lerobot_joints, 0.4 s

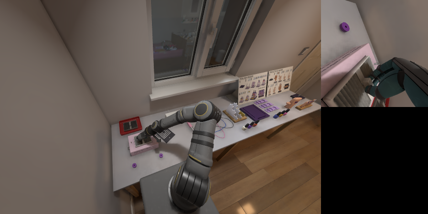R joints 47 56 53 122 5 4 -119, 449 124 97, 40 0 -92, 0 100 0, 7, tips 13 29 104, 20 49 105, 5 49 105. Torso joints 583. Base. Camera 17 131 819, 68 -24 -70, -33 -94 0
{"j1.pos": 46.8, "j2.pos": 56.1, "j3.pos": 52.5, "j4.pos": 122.3, "j5.pos": 5.2, "j6.pos": 4.0, "j7.pos": -118.7, "grip.pos": 8, "thumb_x.pos": 12.6, "thumb_y.pos": 29.3, "thumb_z.pos": 104.2, "index_x.pos": 20.1, "index_y.pos": 48.5, "index_z.pos": 105.2, "middle_x.pos": 5.0, "middle_y.pos": 48.8, "middle_z.pos": 105.0, "t1.pos": 583.3, "forward.pos": 0.0, "left.pos": 0.0, "turn_left.pos": 0.0}

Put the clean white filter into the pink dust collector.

{"j1.pos": 45.6, "j2.pos": 60.6, "j3.pos": 50.2, "j4.pos": 120.7, "j5.pos": 3.3, "j6.pos": 1.9, "j7.pos": -120.1, "grip.pos": 0, "thumb_x.pos": 14.7, "thumb_y.pos": 47.7, "thumb_z.pos": 97.0, "index_x.pos": 18.8, "index_y.pos": 40.2, "index_z.pos": 102.3, "middle_x.pos": 4.7, "middle_y.pos": 41.6, "middle_z.pos": 101.9, "t1.pos": 583.4, "forward.pos": 0.1, "left.pos": 0.1, "turn_left.pos": 0.0}
